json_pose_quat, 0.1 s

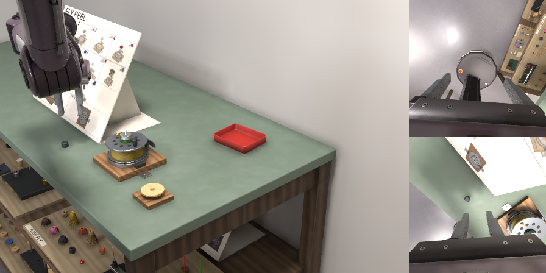R 492 -319 109, 1 -1 -100, -39 -92 0, 36. L 272 143 190, 0 -1 -100, 42 -91 0, 110. Base. Camera -707 -124 623, 81 -37 -45, -43 -90 -2
{"right": {"position": [0.492, -0.319, 0.109], "rotation": [0.002, 0.980, -0.199, 0.005], "gripper": 0.036}, "left": {"position": [0.272, 0.143, 0.190], "rotation": [0.002, 0.977, 0.215, -0.001], "gripper": 0.110}, "base": [0.000, 0.000, 0.000]}

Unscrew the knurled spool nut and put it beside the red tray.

{"right": {"position": [0.452, -0.346, 0.116], "rotation": [-0.002, 0.965, -0.262, 0.000]}, "left": {"position": [0.271, 0.142, 0.191]}}
